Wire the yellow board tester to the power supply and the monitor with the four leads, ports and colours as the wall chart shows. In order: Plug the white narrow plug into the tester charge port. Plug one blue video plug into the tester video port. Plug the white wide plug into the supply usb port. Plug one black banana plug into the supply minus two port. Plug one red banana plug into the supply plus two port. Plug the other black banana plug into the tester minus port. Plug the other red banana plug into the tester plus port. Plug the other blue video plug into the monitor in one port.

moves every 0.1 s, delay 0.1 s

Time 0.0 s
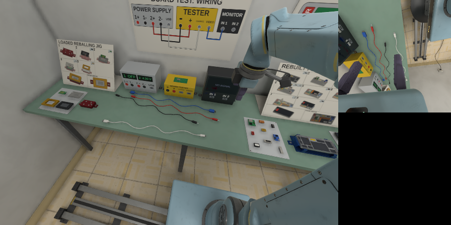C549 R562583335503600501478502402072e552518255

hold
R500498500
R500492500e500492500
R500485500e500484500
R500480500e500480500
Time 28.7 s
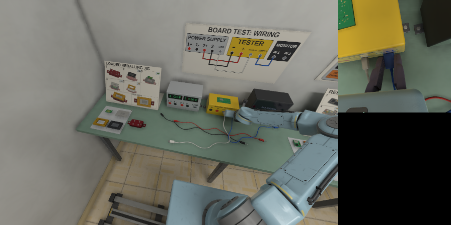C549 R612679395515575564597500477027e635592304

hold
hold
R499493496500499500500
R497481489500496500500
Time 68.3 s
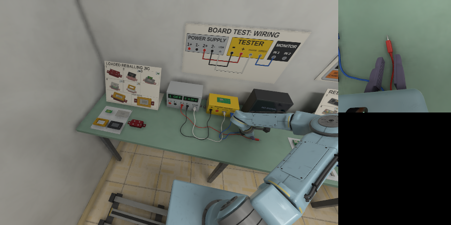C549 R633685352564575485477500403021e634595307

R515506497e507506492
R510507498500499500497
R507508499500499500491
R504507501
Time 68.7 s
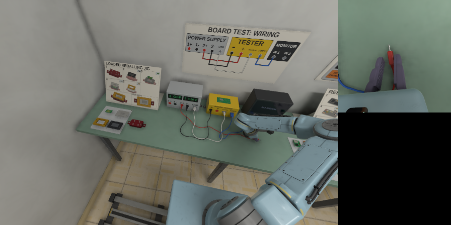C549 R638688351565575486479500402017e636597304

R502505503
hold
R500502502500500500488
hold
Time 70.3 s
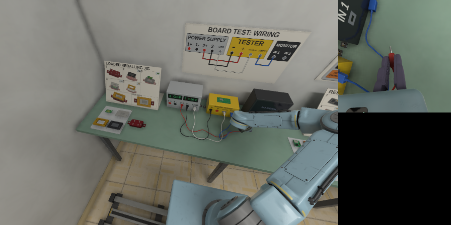C549 R622674363563575522533500405010e631584305

R471497518500481500500e495500507
R471498518500481500500e494500508
R472498518500481500500e495500507
R472499518500481500500e495501507
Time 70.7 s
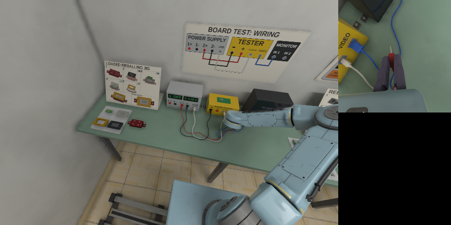C549 R609673371554575539558500419010e628584308

R472501517500481500500e496503507
R471502517500481501500
R472502517500481501500
R471502517500481500500
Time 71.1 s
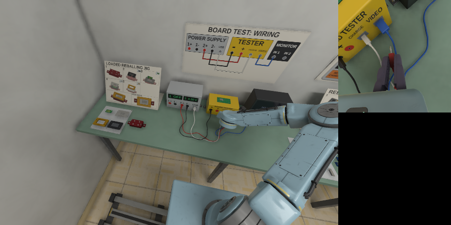C549 R597674379541575552579500439010e626585312

R471503517500481500500e498507507
R475504518500481500500
R479506521501481500500
R488508524501483500500
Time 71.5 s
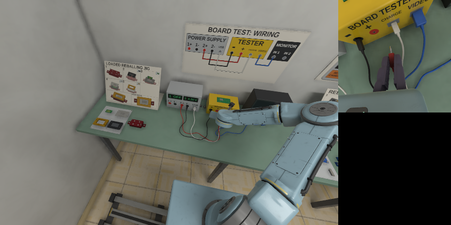C549 R586676388524575562593499464010e624588315

R498510523500486501500
R501507515500491501500e506513499
R501502505e503506499
Re500501500
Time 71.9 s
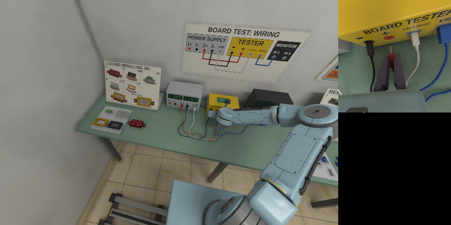C549 R585678394515575565597500478010e626592316

hold
R501500501
R502501505
R503501510
R502501510
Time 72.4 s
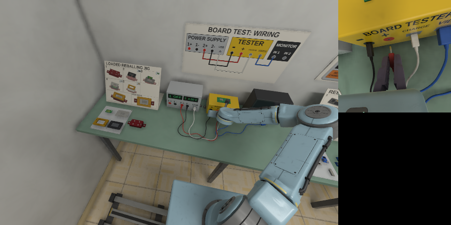C549 R586679396515575565597500478010e625593317

R502500508
R502500509
R502500510
R503500512
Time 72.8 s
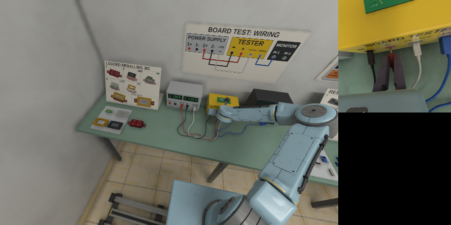C549 R586679399515575565597500478010e624593318

R503500512e498505504
R503500511e499505503
Re500503501
R501500502
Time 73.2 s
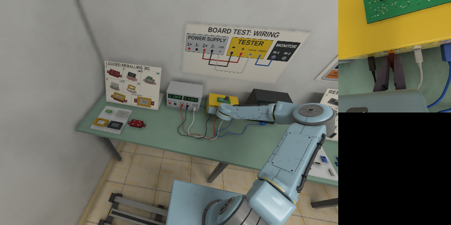C549 R587679402514575564597500478010e624594319

R500500499
R500500498
hold
hold
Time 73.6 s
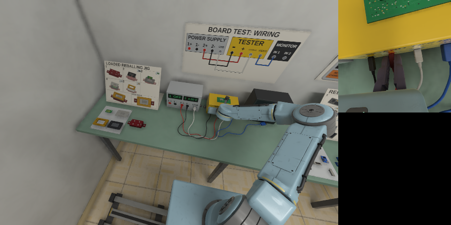C549 R587679401515575565597500478010e624594318

R501500498499500500509
R501500499499500500510
R502500499500500500508
R501497499
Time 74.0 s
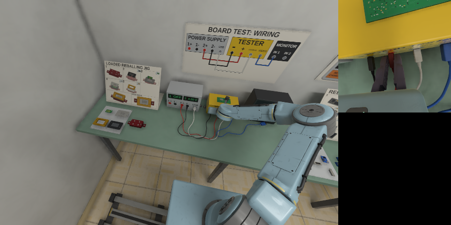C549 R587679401515575565597500478020e624594318

R499487492
R500477485500500500496e503478487
R513476481501500499500e511480478
R529480480502500499496e518484469
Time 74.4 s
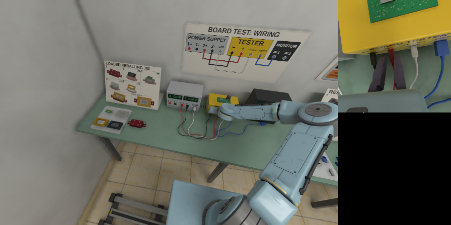C549 R588672397515574565597500478014e626587312

R542489482502501500500e522491465
R547497485502500500500e523500466
R552501487502500499500e523503465
R553501486502500499497e521504465
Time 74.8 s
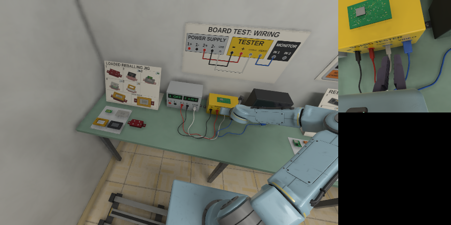C549 R606668389516572567597500477010e636585297

R552502486502500499500
R552504487503500500500
R552506487503500500500
R552508486502501499500
